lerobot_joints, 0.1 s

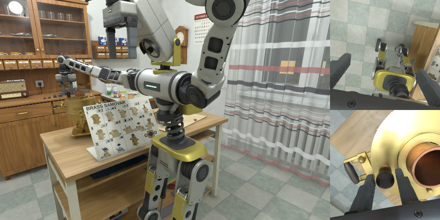R joints 78 85 -47 47 67 -111 72, 283 -714 294, 0 0 -100, -91 42 0, 35. L joints 158 34 -112 94 146 -106 58, 307 148 528, 0 0 -100, 0 -100 0, 110. Torso joints 470. Base. Camera 559 662 524, -59 -76 -27, -79 62 -1
{"right_j1.pos": 77.7, "right_j2.pos": 84.7, "right_j3.pos": -47.4, "right_j4.pos": 46.9, "right_j5.pos": 67.4, "right_j6.pos": -110.7, "right_j7.pos": 72.2, "right_grip.pos": 31, "left_j1.pos": 158.0, "left_j2.pos": 33.7, "left_j3.pos": -111.7, "left_j4.pos": 94.4, "left_j5.pos": 145.9, "left_j6.pos": -106.3, "left_j7.pos": 57.9, "left_grip.pos": 100, "t1.pos": 470.2, "forward.pos": 0.0, "left.pos": 0.0, "turn_left.pos": 0.0}

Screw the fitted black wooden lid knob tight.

{"right_j1.pos": 77.4, "right_j2.pos": 84.6, "right_j3.pos": -47.0, "right_j4.pos": 46.8, "right_j5.pos": 67.3, "right_j6.pos": -110.8, "right_j7.pos": 44.6, "right_grip.pos": 31, "left_j1.pos": 158.0, "left_j2.pos": 33.7, "left_j3.pos": -111.7, "left_j4.pos": 94.4, "left_j5.pos": 145.9, "left_j6.pos": -106.3, "left_j7.pos": 57.9, "left_grip.pos": 100, "t1.pos": 470.2, "forward.pos": -0.2, "left.pos": 0.0, "turn_left.pos": 0.0}
